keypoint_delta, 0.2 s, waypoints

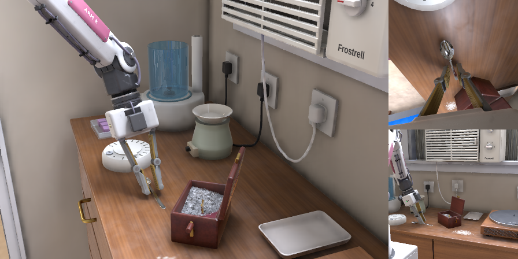R -96 499 858, 27 93 -26, 90 -14 42, 19. Camera 527, 0 40 92, 100 0 0

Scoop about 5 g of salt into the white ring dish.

R511487479479512537479514537
